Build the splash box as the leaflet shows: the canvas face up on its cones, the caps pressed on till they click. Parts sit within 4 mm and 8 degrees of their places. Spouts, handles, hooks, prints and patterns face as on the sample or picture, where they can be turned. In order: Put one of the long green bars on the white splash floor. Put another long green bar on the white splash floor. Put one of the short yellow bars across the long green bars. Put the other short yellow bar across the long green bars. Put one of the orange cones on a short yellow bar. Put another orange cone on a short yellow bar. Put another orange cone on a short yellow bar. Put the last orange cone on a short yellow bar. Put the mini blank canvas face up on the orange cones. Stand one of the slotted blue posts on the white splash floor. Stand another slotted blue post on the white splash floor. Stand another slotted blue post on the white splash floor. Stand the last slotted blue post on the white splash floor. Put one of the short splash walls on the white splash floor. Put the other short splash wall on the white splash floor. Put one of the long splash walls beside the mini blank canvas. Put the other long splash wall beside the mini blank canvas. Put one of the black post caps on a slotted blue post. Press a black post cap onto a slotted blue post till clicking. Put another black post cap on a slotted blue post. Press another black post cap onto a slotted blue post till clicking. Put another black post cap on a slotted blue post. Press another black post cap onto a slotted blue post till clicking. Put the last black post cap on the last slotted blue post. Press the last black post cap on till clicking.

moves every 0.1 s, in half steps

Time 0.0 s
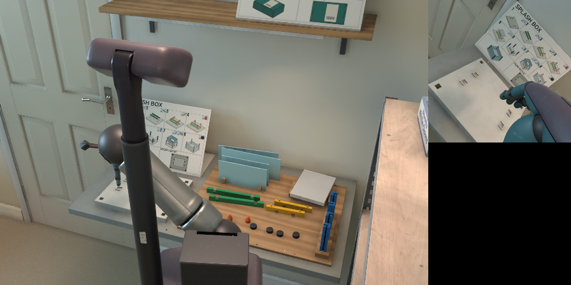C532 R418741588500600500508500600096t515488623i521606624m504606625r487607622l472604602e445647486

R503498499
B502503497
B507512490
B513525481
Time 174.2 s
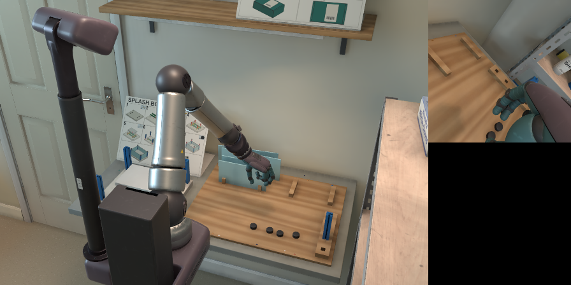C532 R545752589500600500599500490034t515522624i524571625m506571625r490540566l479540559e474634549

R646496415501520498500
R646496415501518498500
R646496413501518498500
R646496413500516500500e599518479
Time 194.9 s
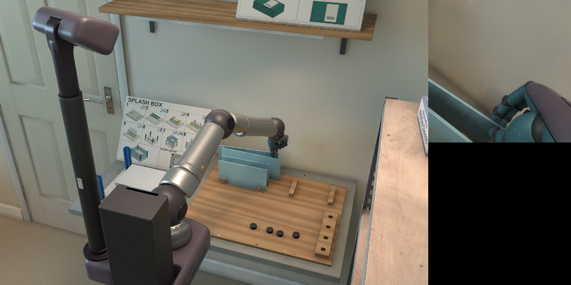C532 R564769663502600506526494596001t515538625i524555625m506554626r490540566l479539559e505682572

Rt502516494i498489497m499491495r500500497l500500497
Rt502521491i497487496m499488494
Rr500500497
Rt502521491i496488495r500500497l501501498
Rl501501498
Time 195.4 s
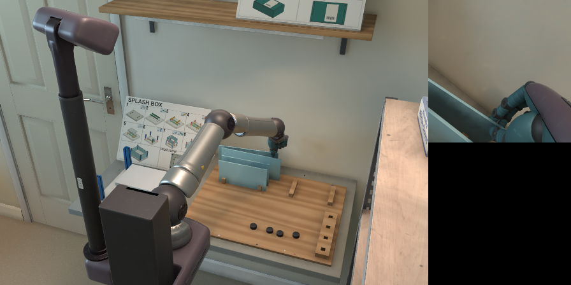C532 R564769663502600506526494596000t515539624i525552626m507553625r490540562l479539557e505682572

Rr500500497l501501498
Rl500500498
R497494497r500501497l500500498
R497492497499500497500
R494486498499500496500r500501498l500501498
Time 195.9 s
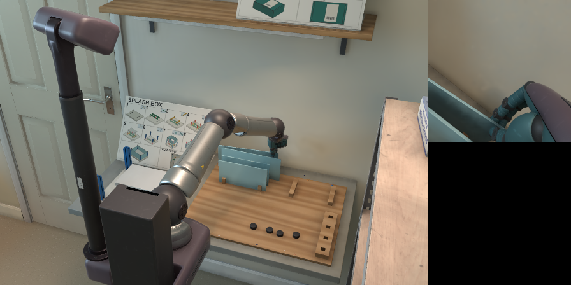C532 R564769663502600506526494596000t515540624i523553626m507553625r490541558l479540553e505682572

R490480498498500493500
R487474500499500491500
R485472499498500489500r500501499l500501499
R485474501498500489500
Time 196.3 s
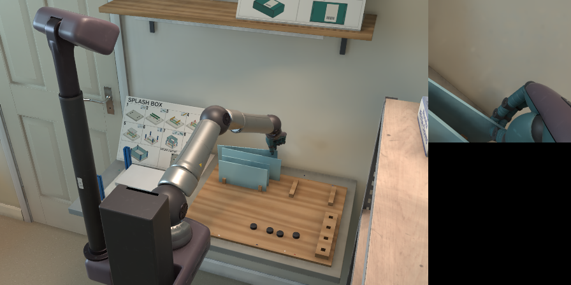C532 R562766663507600505526494596000t515540624i523553626m507553626r490542557l478542551e502679573

R482472502496500488500
R482470502496500488500
R480470501498500489500
R483474500497500490500
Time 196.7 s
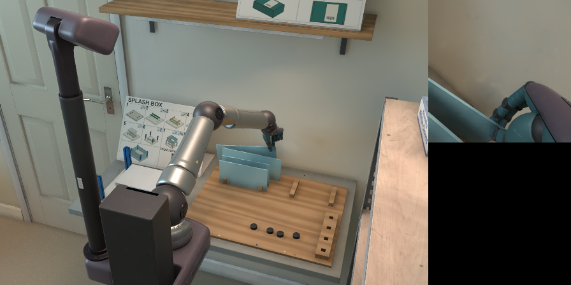C532 R560762663514599503526494596000t515539624i523553626m507553625r490542556l478542551e496676574

R485480499498502493500
R491488497499504496500
R494494494501506498500
R499498491
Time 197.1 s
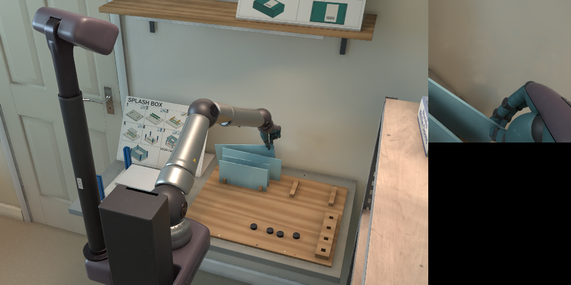C532 R558760663516599502528494596000t515539624i523552626m507553625r490542556l478542551e492674574

R502502490499504502500
R503506491
R505508493501502504500t502516494i498491496m499492496r500501499
R504506495t501505498i500497499m500497499r500501500
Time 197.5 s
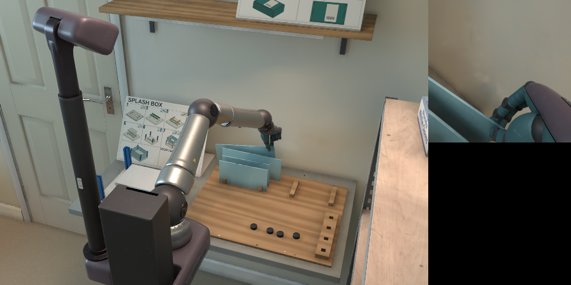C532 R559762662515599502530494595000t515539624i523553626m507553625r490543556l478542551e492674574

R503502497t500499500i500501500m500501500r500499500
Rt500497500i500503500m500503500r500499500
Rt500496500i500505500m500505500
Rt500490500i500512500m500512500r500499504l500498504
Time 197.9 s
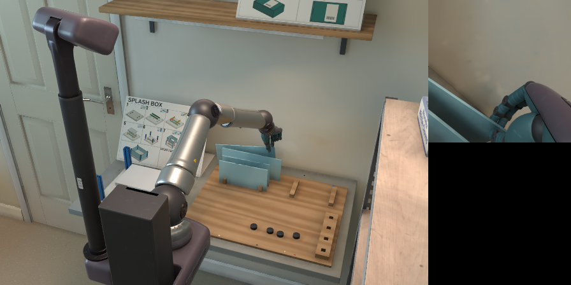C532 R559762662514599502530494595007t515535624i523557626m507557626r490542556l478542551e493674574

Rt500493500i500510500m500509500l500499503
Rt500496500i500506500r500499507l501498506
Rm499501500l501500503
Rr500500504l500500503
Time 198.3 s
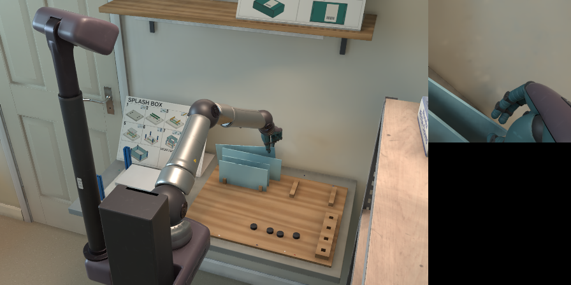C532 R559762662514599502530494595020t515529624i523565626m506564626r490540563l479540557e493674574

Rl500500502
Rr500500502
hold
Rl500500501
hold
Ri501500500
Rl501499501
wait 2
R499480497t500502499i500498499m500498499
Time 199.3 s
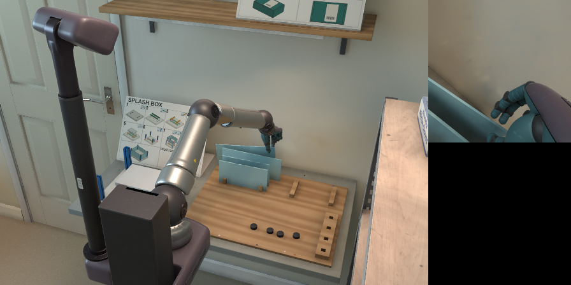C532 R559762662514599502530494595020t515529624i524565626m506564626r490540566l479539560e493674574

R498464495t501509498i499494498m500495498r500500499l500500498
R484452490501500503500t500502499i499498499m500498499r499500500l500500499
R469456480502502505500t501508498i499496499m500496499r500500498l500501498
R440476466503504510500t501514495i499493498m500493497r500500497l500500498e474436478
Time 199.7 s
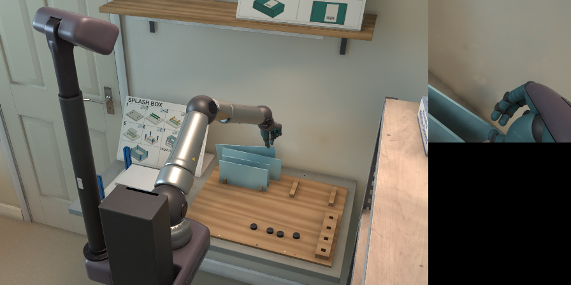C532 R557756661513599502530494595011t516535623i523561624m506561624r490540565l479539559e491669573

R417498453504506512500t502517494i499491498m500492497l501500497
R401520445505506515500t499494503i501502502m500502502r500500502l500500502
R399530444505506517500t499494503i501503501m500502502r500500502l500500502
R413530452t499488505i501504502m500505503r500500503l500500503
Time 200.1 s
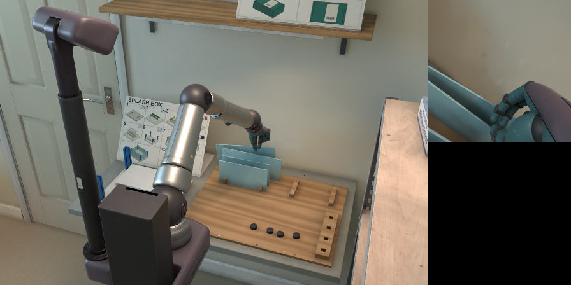C532 R542757653506600505534493594004t516539622i523558625m506558624r490540565l479539558e487657567

R435524462501502509500
R462514476i500502501
hold
hold
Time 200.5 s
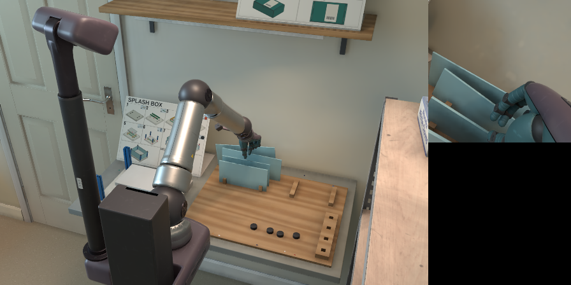C532 R534760649502600506535494593012t515533625i524560626m506560625r490540566l479539560e487652564

hold
hold
R499516497
R499534497
R501548498
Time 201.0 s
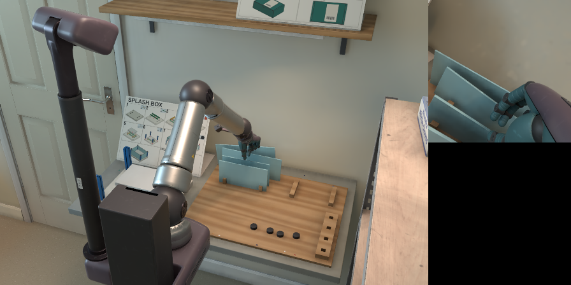C532 R533763649502600505535494594013t515533625i524561626m506560625r490540566l479539560e489653565

R501548498e538526505
R501534498e531520503
Re519512500
hold
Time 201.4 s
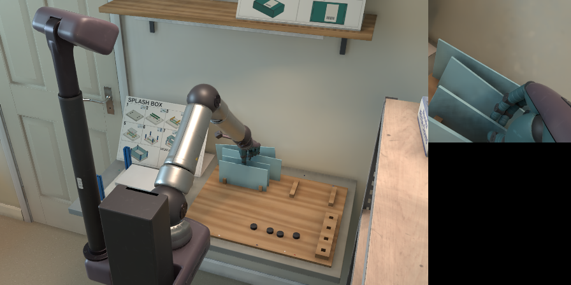C532 R533769649502600505535494593013t515533625i524561626m506560625r490540566l479539560e494657565

Rt500507500i500494500m500495500
hold
Rt500507500i500493500m500495500
Rt500506499i500494499m500495499
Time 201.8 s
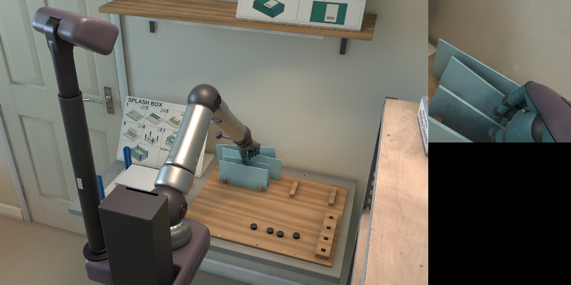C532 R533770649502600505535494593002t515538625i524555626m506556626r490540566l479539560e494657565

Rt500504499i500498499m500499499
Rt500509497i499497498m500498498r500500499l500500499
Rt501514495i498495498m500496498r500500497l500500497
Rt501515494i498493497m500494497l501500497
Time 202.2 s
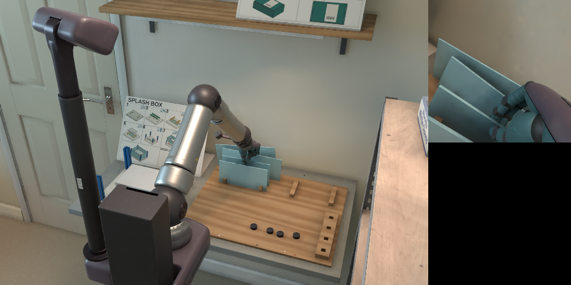C532 R533770649502600505535494594000t515540625i524555626m506555625r490540565l479539559e494657565

Ri498492497r500500497
Rt501513495m499493497r500500497l501501497
hold
Rr500500497
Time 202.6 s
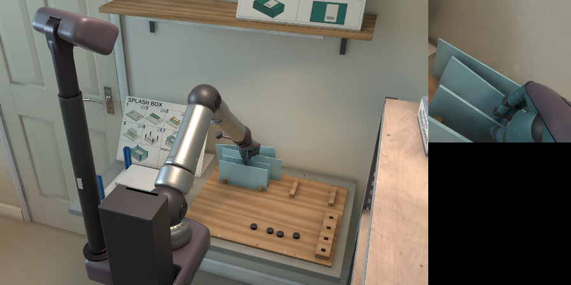C532 R533770649502600505535494594000t515541624i523555626m506555625r490540561l479540555e494657565

Rr500500497l500500498
hold
Rm500494497r500501497l500500498
R501490496
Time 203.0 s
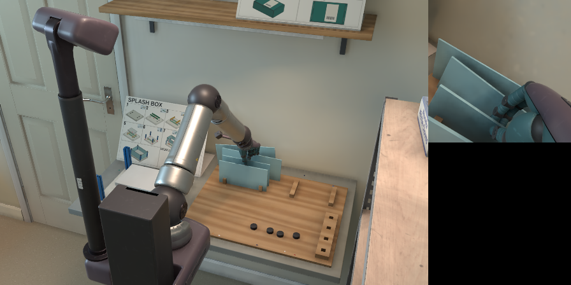C532 R533770649502600505535494594000t515541624i523555625m506555625r491540558l479540553e494657565

R501472496
R499456497r499501499l500501499
R492444499
R473444503
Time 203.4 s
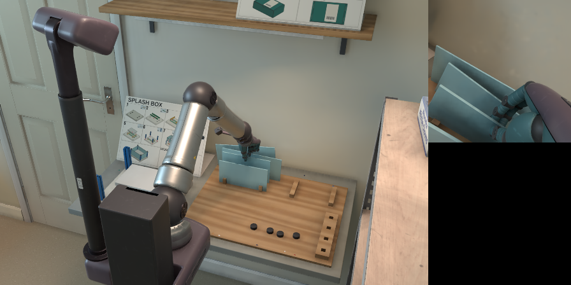C532 R533764649502600505535494594000t515541624i523555625m507555625r490541556l479541551e490654565

R448450509t502513495r500502499l500501499
R415460516500498500500e421480501
R386462522500494500500e408482501
R365466528500490500500e401486498
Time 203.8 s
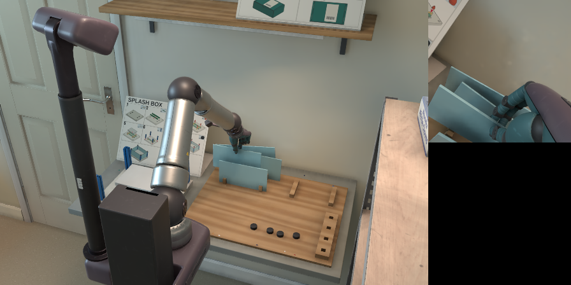C532 R521756651502600506534494594000t515540624i523554625m507555625r490543556l478542551e477650564

R351466531500484500500e398490495
R347468530500480500500e405492491
R346468527500474500500e417492487
R345468523500468500500e433488484
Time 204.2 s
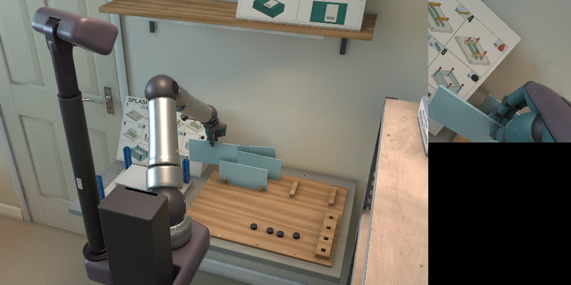C532 R496751657501600506524494597000t515540624i523554625m507555625r490543556l478542551e461648563

R343468517500462500500e452486480
R343468509500454500500
R344468501500448500500
R347468494502444501500
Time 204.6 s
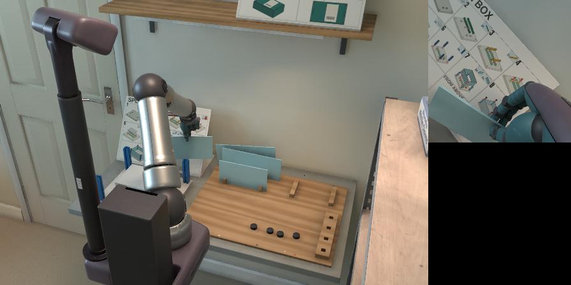C532 R469746659500600506499494600000t515541624i523554625m507555625r490543556l478542551e454645559

R354470487502440501500
R363472480500438500500e512486490
R373472475499438502500
R379474471499438502500
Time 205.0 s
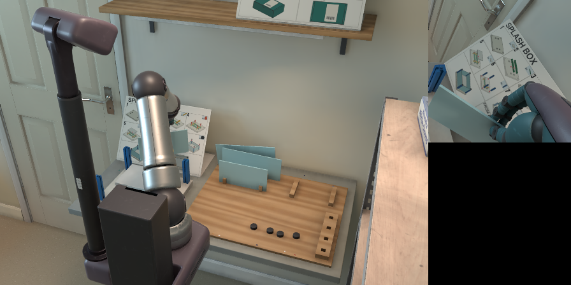C532 R445742657499600505464495593000t515541624i523554625m507555625r490543556l478542551e455642557

R384474469501438503500
R387474465502438501500
R390476462502438501500
R388478462499438502500
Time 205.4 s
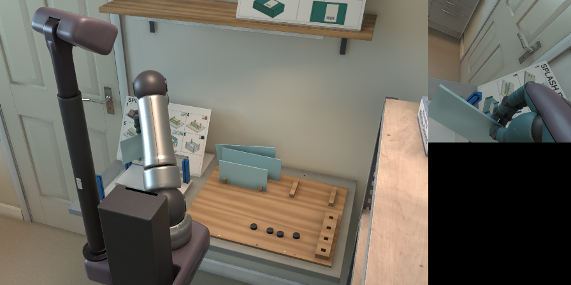C532 R425738652497600505434494575000t515541624i523554625m507555625r490543556l478542551e455641556

R387480459499438502500
R386480461499440502500e486518516
R391484460500446500500e482520515
R406490466500458500500
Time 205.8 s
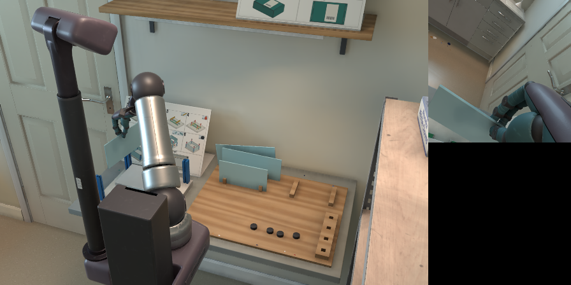C532 R406735646495600503412494547000t515541624i523554625m507555625r490543556l478542551e453644558

R425498473500472500500
R452502480
R474502489499494502500
hold
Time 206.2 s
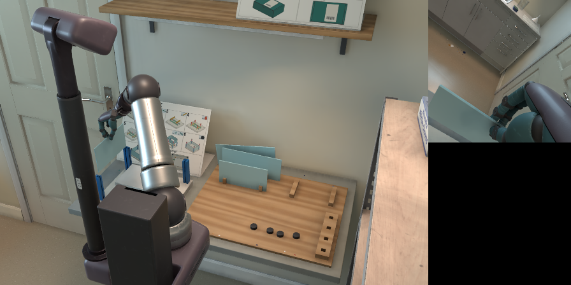C532 R396735642495600502407494536000t515541624i523554625m507555625r490543556l478542551e450646559

hold
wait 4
R503498497
hold
hold
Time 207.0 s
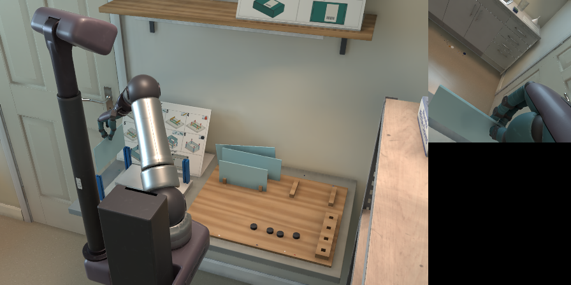C532 R396735642494600502407494536000t515541624i523554625m507555625r490543556l478542551e450646559

hold
R503502497502500501500
R503508497
R503510497
R503510497
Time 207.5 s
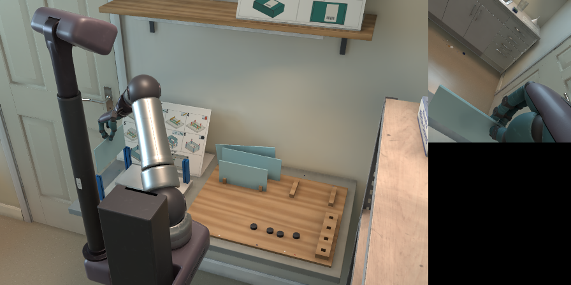C532 R396736642494600503407493536000t515541624i523554625m507555625r490543556l478542551e450646559

R501510496
R501508496
R501508496
R501508496
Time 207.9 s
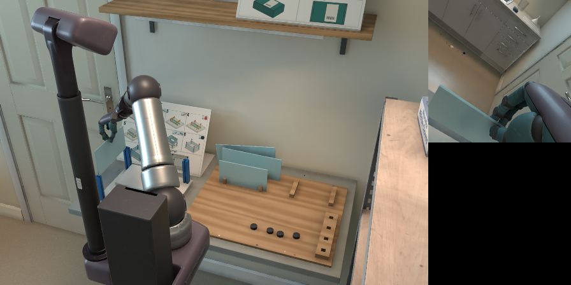C532 R396738642494600503407493536000t515541624i523554625m507555625r490543556l478542551e450647560

R501508496
R501508496
hold
hold
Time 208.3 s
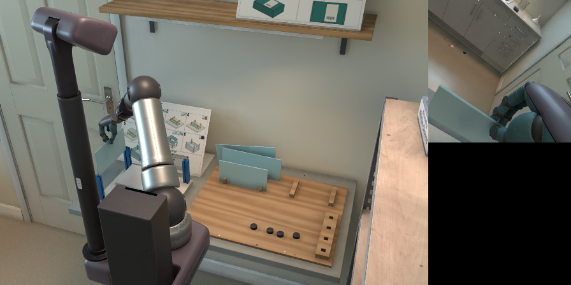C532 R396740642494600503407493536000t515541624i523554625m507555625r490543556l478542551e450647561

hold
hold
R501512498
R501528498
R501548498
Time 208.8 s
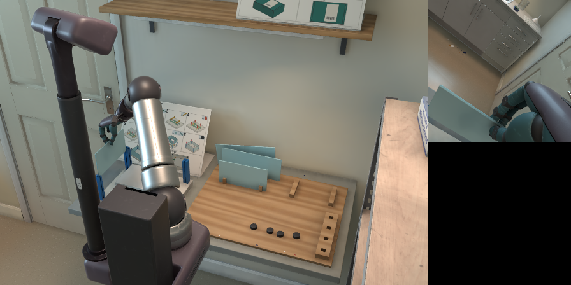C532 R396742642494600503407493536000t515541624i523554625m507555625r490543556l478542551e450648561

R501562498
R501570496
R501572496e506540532
R501574496
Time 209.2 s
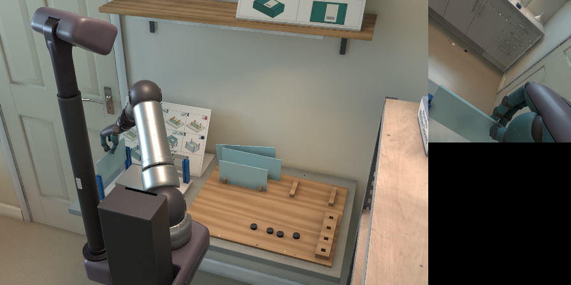C532 R396753642494600503407493536000t515541624i523554625m507555625r490543556l478542551e450654565

R503572497
R501562498
R501550498
R501532498
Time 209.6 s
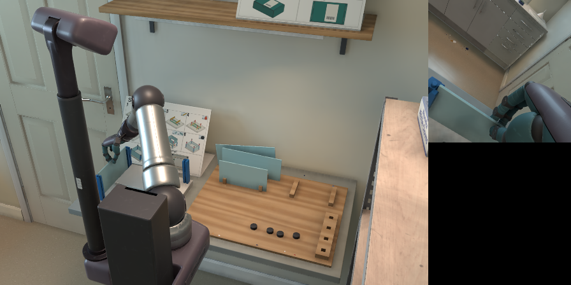C532 R396765642494600503407493536000t515541624i523554625m507555625r490543556l478542551e450660570

hold
hold
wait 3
Rt501506498i500497499m499497499
Rt500499500i500499500m500499500
